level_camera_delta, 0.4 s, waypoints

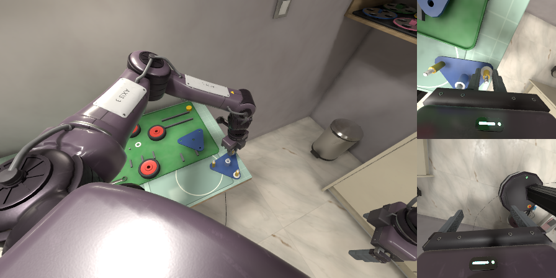R 406 500 49, -1 100 0, -70 0 -71, 110. L 107 643 396, 0 100 0, 77 0 64, 26. Base. Head 30 54. Camera 1472, 0 81 59, 100 0 0

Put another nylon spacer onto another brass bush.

R499500500500499500500 L500512499500500500474 B500500500 E500500
